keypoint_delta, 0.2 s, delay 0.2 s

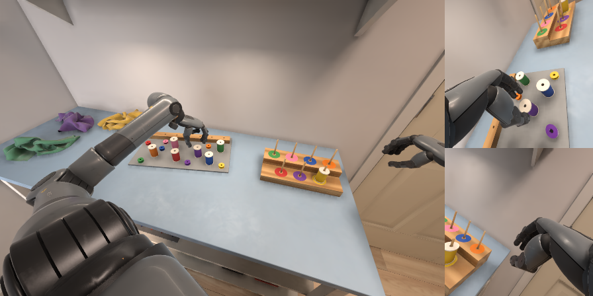R 526 368 396, -18 87 47, 7 -46 88, 23, tips 17 27 123, 25 66 125, 6 66 125, -14 67 121. L -111 457 586, 0 100 -1, -85 -1 -53, 45, tips 17 -16 124, 26 -77 125, 6 -77 125, -13 -40 67. Base. Head 41 40. Camera 548, 0 64 77, 100 0 0

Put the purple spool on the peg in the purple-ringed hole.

R500500500500502496500498504t500500500i500500500m500500500r499500500 L501513500496500498504500503t500499500i500499500r500500500 B500500500 E500500
